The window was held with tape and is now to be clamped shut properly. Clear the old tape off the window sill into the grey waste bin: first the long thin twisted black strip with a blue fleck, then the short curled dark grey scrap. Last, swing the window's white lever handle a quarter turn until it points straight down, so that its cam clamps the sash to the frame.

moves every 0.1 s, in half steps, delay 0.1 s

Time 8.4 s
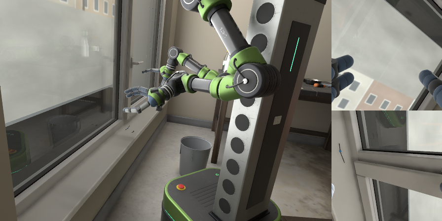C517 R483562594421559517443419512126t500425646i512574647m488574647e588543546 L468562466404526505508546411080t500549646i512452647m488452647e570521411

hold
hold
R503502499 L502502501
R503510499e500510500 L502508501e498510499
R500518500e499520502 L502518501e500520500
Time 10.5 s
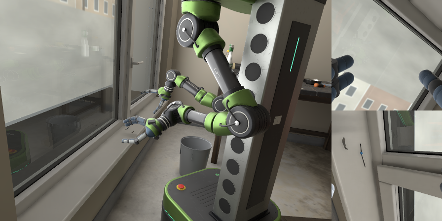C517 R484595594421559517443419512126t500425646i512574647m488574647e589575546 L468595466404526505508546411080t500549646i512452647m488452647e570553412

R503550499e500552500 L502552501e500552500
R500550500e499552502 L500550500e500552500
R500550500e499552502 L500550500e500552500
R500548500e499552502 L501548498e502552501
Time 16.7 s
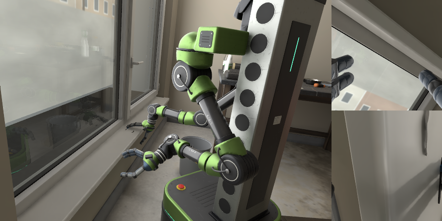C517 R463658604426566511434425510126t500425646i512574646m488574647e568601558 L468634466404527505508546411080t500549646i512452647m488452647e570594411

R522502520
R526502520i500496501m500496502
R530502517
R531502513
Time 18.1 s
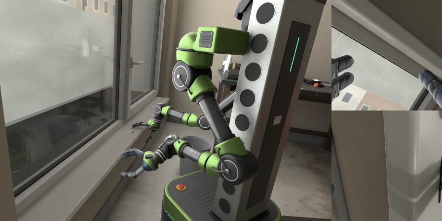C517 R472658609426566511435425510126t500425646i512574646m488574647e574605558 L468634466404526505508546411080t500549646i512452647m488452647e570594411

R525502493501504498500
R530502491
R533502490499506497500
R534502493i500496502m500494501
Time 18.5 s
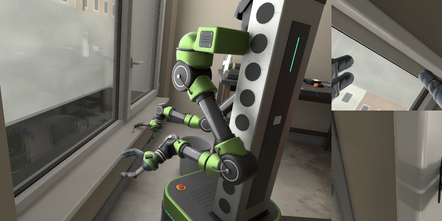C517 R476658608426566512434425511126t500425646i512574647m488574647e577607557 L468634466404526505508546411080t500549646i512452647m488452647e570594411

R534502491499506497500
R534502491
R534502491501506498500
R527498492
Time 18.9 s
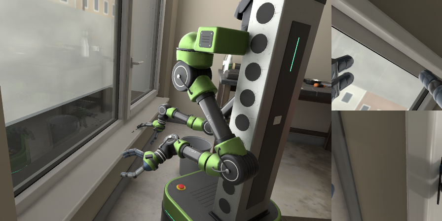C517 R482658607427567514434426513126t500425646i512574647m488573646e582611554 L468634466404526505508546411080t500549646i512452647m488452647e570594411

R515490496m500496502
R493476501499500493500i500496501
R464464508496500483500
R454460511496500483500i500500499m500500501
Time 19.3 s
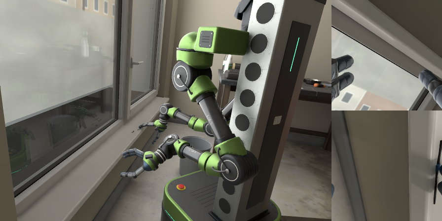C517 R484657607428568516434426514126t500425646i512572648m488571647e584612553 L468634466404526505508546411080t500549646i512452647m488452647e570594411

R467472505497500488500i500503499m500503499
R488488502i500504499m500504499
hold
R500498500
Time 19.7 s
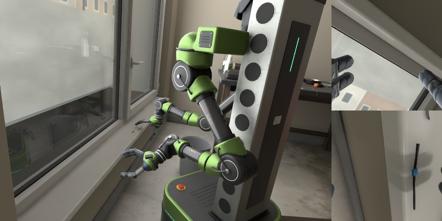C517 R478652608434574514428432515126t500425646i512574647m488573647e575606557 L468634466404527505508546411080t500549646i512452647m488452647e570594411

hold
Rt500501499i500501499m500501499
Rt500513504
Rt500523506i500500499m500500499
Rt500523505i500498499m500499499
Rt500523503i500497500m500498500
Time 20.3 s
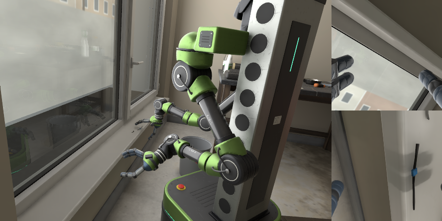C517 R478652608434574514428432515122t500436649i512575646m488574646e575606557 L468634466404527505508546411080t500549646i512452647m488452647e570594411

Rt500523501i500496500m500496500
Rt500523499i500494501m500495501
Rt500523498i500494501m500495501
Rt500523496i500494501m500495501
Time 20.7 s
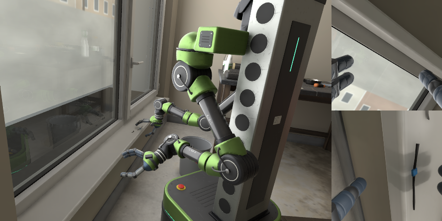C517 R478652608434574514428432515083t500469651i512568646m488569646e575606557 L468634466404527505508546411080t500549646i512452647m488452647e570594411

Rt500522494i500495500m500495500
Rt500517494i500495500m500496500
Rt500511495i500495500m500496500
Ri500495500m500495500
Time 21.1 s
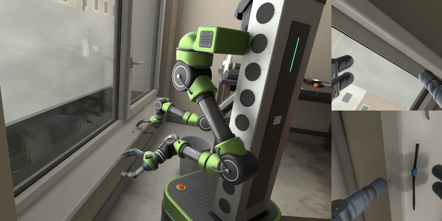C517 R478652608434574514428432515052t500493645i512562647m488564647e575606557 L468634466404527505508546411080t500549646i512452647m488452647e570594411

Rm500495500
Ri500488501m500489501
Ri500484501m500484501
Ri500484501m500484501
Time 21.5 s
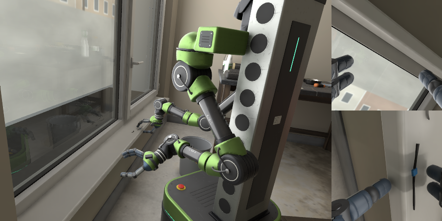C517 R478652608434574514428432515040t500497643i512553647m488555647e575606557 L468634466404527505508546411080t500549646i512452647m488452647e570594411

Ri500486501m500485501
Ri500488500m500487500
Ri500486500m500486500
Ri500485499m500485499
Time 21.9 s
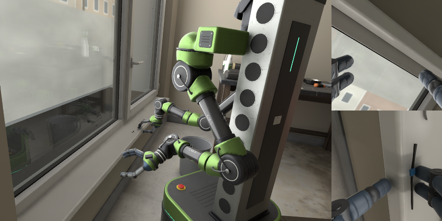C517 R478651608433573514428432515028t500497643i512542648m488542648e575606557 L468634466404526505508546411080t500549646i512452647m488452647e570594411

Rt500500499i500485498m500485498
Ri500485498m500485498
Rt500502498i500485498m500485498
Rt500503498i500485498m500485498
hold
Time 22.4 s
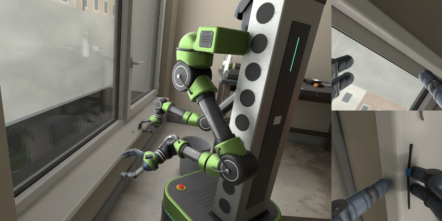C517 R477651608433573514429431515022t500496642i512535648m488535648e575606557 L468634466404526505508546411080t500549646i512452647m488452647e570594411

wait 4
R505508498
hold
R505506498
hold
R505504498
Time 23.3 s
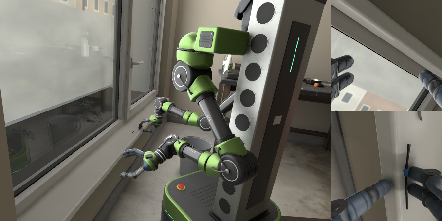C517 R478650608433572514429431515019t500497642i512533648m488533648e575606557 L468634466404526505508546411080t500549646i512452647m488452647e570594411

hold
R505504498
R505504498
R504502500
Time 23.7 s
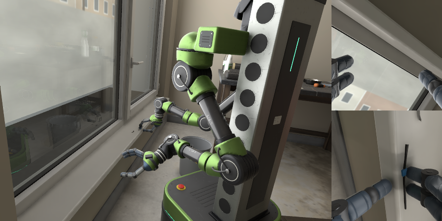C517 R478650608433573514429431515017t500497642i512531648m488531648e575606557 L468634466404526505508546411080t500549646i512452647m488452647e570594411

Rt500499501
R504502500t500498503i500490498m500490498
Rt500497504i500490498m500490498
R504502500i500490498m500490498
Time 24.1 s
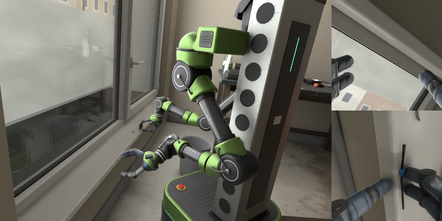C517 R478649608433573514429431515015t500496643i512528647m488528647e575606557 L468634466404526505508546411080t500549646i512452647m488452647e570594411

Rt500500501m500491498
R503502499t500502499i500491498m500491498
hold
R503502499
hold
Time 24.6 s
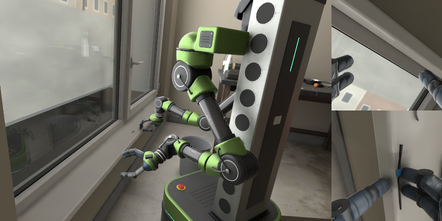C517 R478649608433573514429432515012t500496645i512525647m488524647e575606557 L468634466404526505508546411080t500549646i512452647m488452647e570594411

R503502497
R503500499
hold
R503500499
R503500499
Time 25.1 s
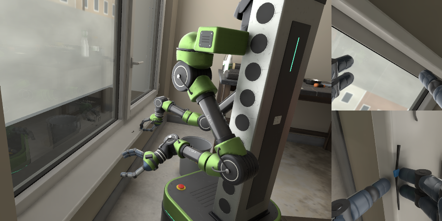C517 R478648608433573514428432515009t500496644i512522646m488522646e575606557 L468634466404526505508546411080t500549646i512452647m488452647e570594411

hold
R503498499i500494498m500494498
Ri500492498m500492498
R503498499i500492498m500492498
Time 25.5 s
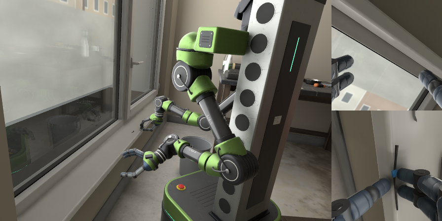C517 R478648608433573514428432515007t500496644i512520646m488520646e575606557 L468634466404526505508546411080t500549646i512452647m488452647e570594411

R503498499i500493498m500493498
Rt500501499
R503498499t500502499i500494498m500494498
R501498498
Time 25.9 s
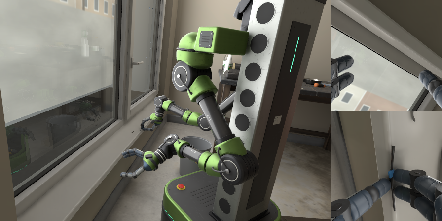C517 R478647608433573514428432515003t500496644i512516645m488516645e575606557 L468634466404527505508546411080t500549646i512452647m488452647e570594411

R500496500
R500494500
R500492500i500495498m500495498
R502490501i500493498m500493498
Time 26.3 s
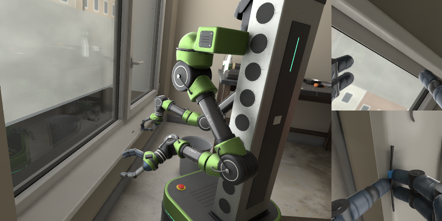C517 R478647608434574514428432515002t500496644i512514644m488514644e575606557 L468634466404527505508546411080t500549646i512452647m488452647e570594411

R503486499502500505500i500492497m500492497
R503480499502500510500i500491497m500492497
R503478499504500515500t500505498
R500476500504500517500i500495498
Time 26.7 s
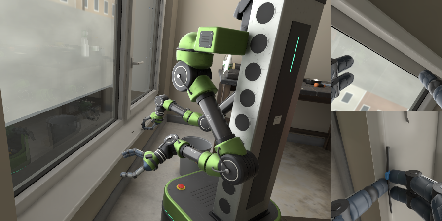C517 R478645608431571515430430515000t500495645i512510643m488510643e576606557 L468634466404527505508546411080t500549646i512452647m488452647e570594411

hold
R500490500
hold
hold
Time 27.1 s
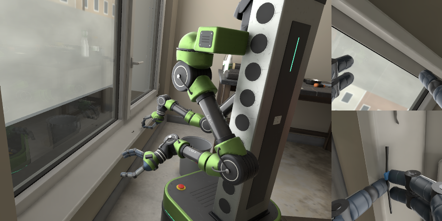C517 R478642608427567516435426514000t500495645i512509643m488510643e578608556 L468634466404526505508546411080t500549646i512452647m488452647e570594411

R503498499
hold
hold
hold
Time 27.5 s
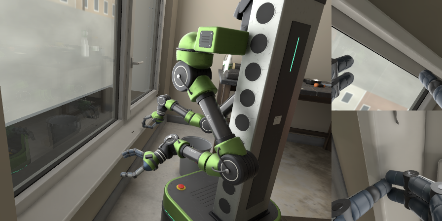C517 R478642608427567516435425514000t500497644i512507642m488507642e578608556 L468634466404527505508546411080t500549646i512452647m488452647e570594411

hold
hold
hold
hold
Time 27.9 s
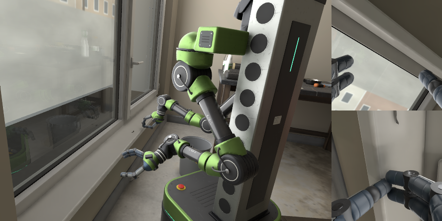C517 R478642608427567516435425514000t500497644i512507642m488507642e578608556 L468634466404527505508546411080t500549646i512452647m488452647e570594411

hold
R511496505501504503500 L504516541508506492500
R520494509501506503500 L508534582518512484500
R529494513501508503500 L517550616524516475500
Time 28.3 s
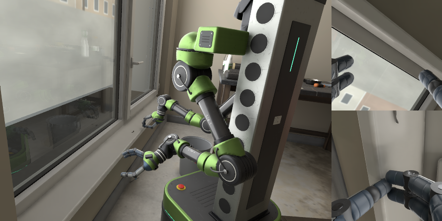C517 R479642608427566517435425514000t500497644i512507642m488507642e579609555 L468635469404528507508547412080t500549646i512452647m488452647e569594411

R529494513501508503500 L530554622526514470500
R532494512501508503500 L544552621525512467500
R532492512501508503500 L554550617524508465500
R532492512501508503500 L563548612523504462500
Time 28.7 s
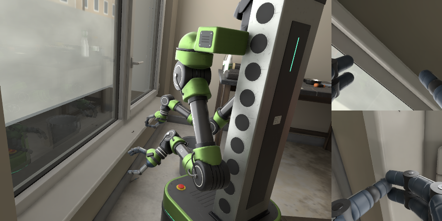C517 R484641611427565520437424517000t500497644i512507642m488507642e582611555 L473645490411542519510559420080t500549646i512452647m488452647e548603411

R532490512501508503500 L569548608522500459500
R530490511501508503500 L574546602521496457500
R533492510501508503500 L574542597521492457500
R531492509501508503500 L570538591521488457500
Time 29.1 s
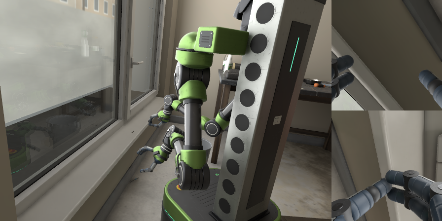C517 R489640613427564524439423519000t500497644i512507642m488507642e586613554 L485654509423558525525565428080t500549646i512452647m488452647e536612421

R533492510501508503500 L562536588521484457500
R531492509501508503500 L555534585518482458500
R531490509501508503500 L547532583520480459500
R532490507501508503500 L537530581519478460500
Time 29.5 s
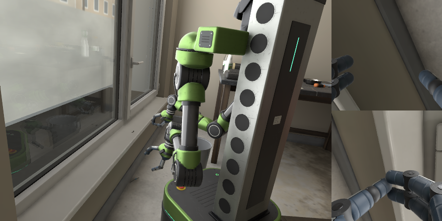C517 R495638615427563528441422522000t500497644i512507642m488507642e590615552 L496660524436573526547563439080t500549646i512452647m488452647e533618433

R534490508501508503500 L529530580520476463500
R534490506501508503500 L522530581520474463500
R533490505501508503500 L514530583520472465500
R533490505501508503500 L507528584521472466500
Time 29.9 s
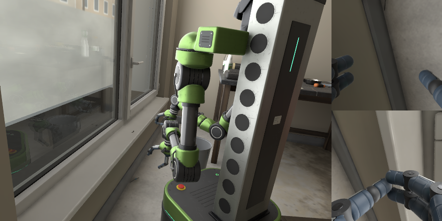C517 R500637616428561532443421524000t500497644i512507642m488507642e593616551 L502666538450582527568557454080t500549646i512452647m488452647e533622446

R531490505501508503500 L501530583523472466500
R533490505501508503500 L497530584525472467500
R533490504501508503500 L492530584524472469500
R533488504501508503500 L490530585524472469500
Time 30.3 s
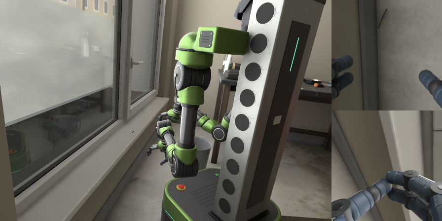C517 R506635617428560535446420526000t500497644i512507642m488507642e597618549 L502672553461587530585546474080t500549646i512452647m488452647e532623457

R532490503501508503500 L487530586523472471500
R532490503501508503500 L482532586525470472500
R532488503503508503500 L481532585525470472500
R532488501501508503500 L477536584526468474500
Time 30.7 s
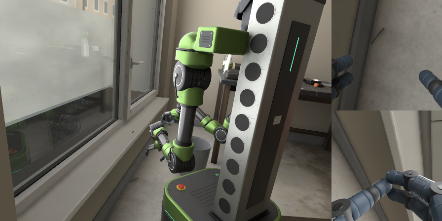C517 R511634618429559539448419528000t500497644i512507642m488507642e600619547 L500677566470589535594535493080t500549646i512452647m488452647e530624466

R532488501501508503500 L477536584526468474500
R532488501501508503500 L475540583527466477500
R533490499501508503500 L473542582527466479500
R533488499501508503500 L471548577526464481500
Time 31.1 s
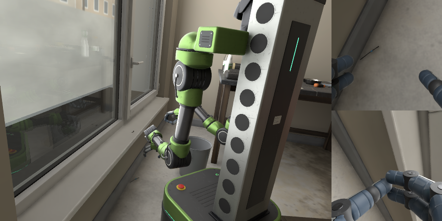C517 R517632618430558543451418530000t500497644i512507642m488507642e603620545 L496684583476586544597517519080t500549646i512452647m488452647e526624475

R531488498501506503500 L471554572525462482500
R531488498502506501500 L471562566523460486500
R529488499502506501500 L473564558519460491500
R522490501502506501500 L482548536513472495500
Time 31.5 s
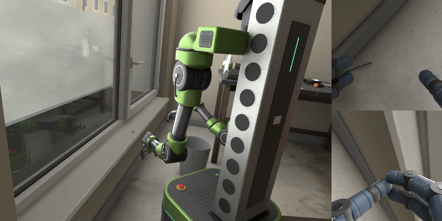C517 R522630618431556546453417532000t500497644i512507642m488507642e606621543 L491694595474583550591503542080t500549646i512452647m488452647e522622483

L493526517
R505498498 L498508504502496501500
hold
hold
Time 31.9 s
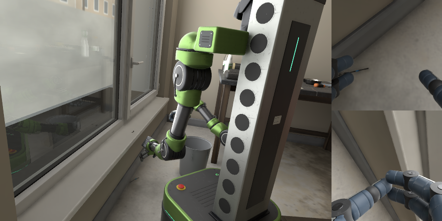C517 R524629618432556548454417532000t500497644i512507642m488507642e608622542 L489698599471581551586500550080t500549646i512452647m488452647e521621488

R500500500
R500508500e500508500 L503506499e500508500
R500522500e500524500 L503522499e500524500
R500542500e500540500 L501542498e500540500
R500556500e503552497 L500558500e498550504
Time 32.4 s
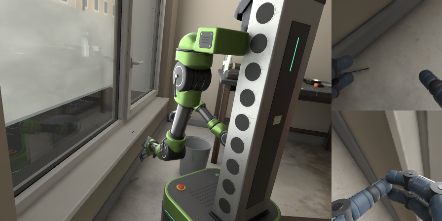C517 R524631618432556548454417532000t500497644i512507642m488507642e608623542 L489700599470581551587500550080t500549646i512452647m488452647e521623488

R500562500e503554497 L500562500e498552506
R501558498e503554497 L500560500e498552504
R501554498e501552498 L500552500e499552502
R501548498e500552500 L500548500e500552500
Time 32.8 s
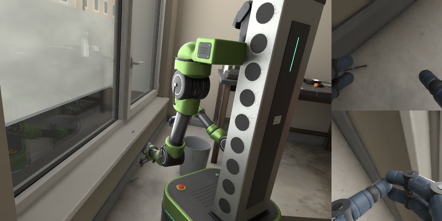C517 R524641618432556548454417532000t500497644i512507642m488507642e608632541 L489710599470581550587500550080t500549646i512452647m488452647e521631488

R500548500e500552500 L500548500e500552500
R500544500e498552504 L500544500e501552498
R500532500e496546505 L500532500e502548494
hold
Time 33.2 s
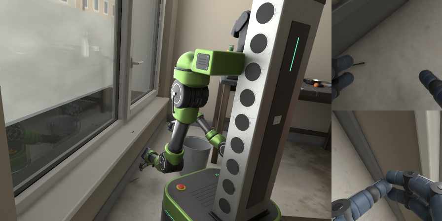C517 R524649618432556548454417532000t500497644i512507642m488507642e608641541 L489718599470581551587500550080t500549646i512452647m488452647e521640488

hold
hold
hold
hold
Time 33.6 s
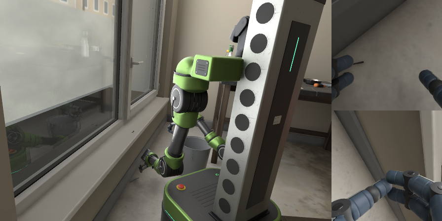C517 R524651618432556548454417532000t500497644i512507642m488507642e608644542 L489721599470581551587500550080t500549646i512452647m488452647e521644487

hold
L500498500
L498496504504496500500
L496490509510490498500
L491484516518482495500
L484476521524472491500
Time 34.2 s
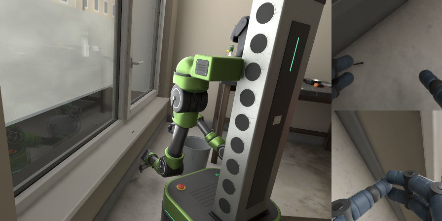C517 R524652618432556548454417532000t500497644i512507642m488507642e608644542 L489720599470580552585499552080t500549646i512452647m488452647e521644487

L474470524530460487500
L464464524534448482500
L455460520536438476500
L444462509534428471500
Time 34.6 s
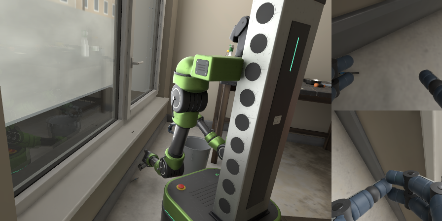C517 R524652618432556548454417532000t500497644i512507642m488507642e608644542 L485716604464574557572484567080t500549646i512452647m488452647e522644486

L439470491532420466500
L439486469526414461500
L449506452517412455500
L464520443511414450500
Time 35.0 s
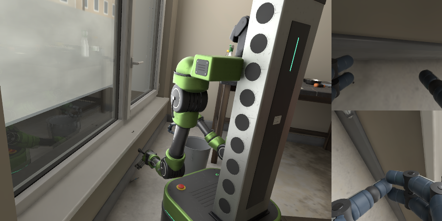C517 R524652618432556548454417532000t500497644i512507642m488507642e608644542 L474710603453572552531459586080t500549646i512452647m488452647e523645485

L483528443506418446500
L507534444501424442500
L526538446497432442500
L539540449493442447500
